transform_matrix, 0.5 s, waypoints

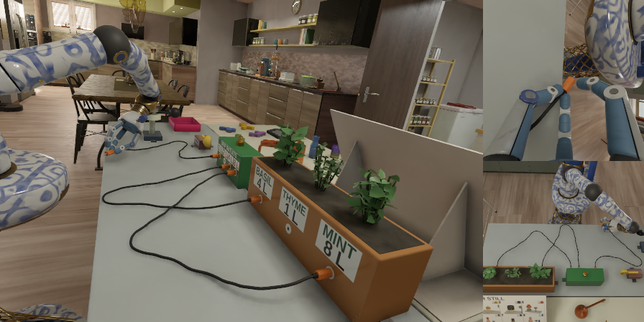R 302 295 48, -44 -57 -70, -90 25 36, 19, tips 0 -10 147, 28 16 147, -8 8 146. Base. Camera 487 -693 376, 24 91 -33, 97 -22 11
matrix: 0.035 -0.898 -0.439 0.302 -0.786 0.246 -0.567 0.295 0.617 0.365 -0.697 0.048; gripper: 0.019; thumb: 0.000 -0.010 0.147; index: 0.028 0.016 0.147; middle: -0.008 0.008 0.146
base: 0.000 0.000 0.000

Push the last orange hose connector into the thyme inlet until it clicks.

matrix: 0.401 -0.909 -0.111 0.367 -0.674 -0.211 -0.708 0.192 0.620 0.359 -0.698 0.094; gripper: 0.004; thumb: 0.000 -0.002 0.143; middle: 0.001 -0.002 0.140
